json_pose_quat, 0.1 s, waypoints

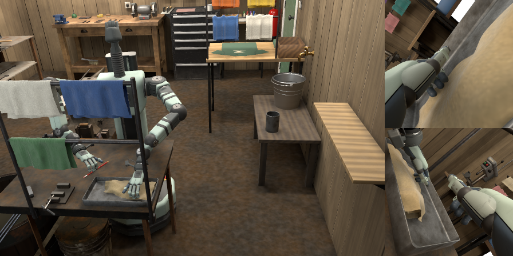R 565 -109 799, 37 27 -89, 73 51 46, 0, tips 54 80 67, 19 67 88, 4 71 93, -11 66 89. L 673 91 718, 26 -5 -96, -94 22 -27, 0, tips 54 -81 67, 20 -67 88, 4 -71 94, -11 -66 89. Base. Camera 1912 309 1724, -88 4 -47, 7 100 -4
{"right": {"position": [0.565, -0.109, 0.799], "rotation": [0.107, 0.447, 0.863, 0.210], "gripper": 0.000, "thumb": [0.054, 0.080, 0.067], "index": [0.019, 0.067, 0.088], "middle": [0.004, 0.071, 0.093], "ring": [-0.011, 0.066, 0.089]}, "left": {"position": [0.673, 0.091, 0.718], "rotation": [0.086, -0.616, 0.776, -0.103], "gripper": 0.000, "thumb": [0.054, -0.081, 0.067], "index": [0.020, -0.067, 0.088], "middle": [0.004, -0.071, 0.094], "ring": [-0.011, -0.066, 0.089]}, "base": [0.000, 0.000, 0.000]}

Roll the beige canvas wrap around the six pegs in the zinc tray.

{"right": {"thumb": [0.054, 0.080, 0.066], "ring": [-0.011, 0.066, 0.088]}, "left": {"position": [0.672, 0.090, 0.723], "rotation": [0.085, -0.610, 0.781, -0.104], "index": [0.019, -0.067, 0.088], "middle": [0.004, -0.072, 0.094]}, "base": [0.000, 0.000, -0.001]}
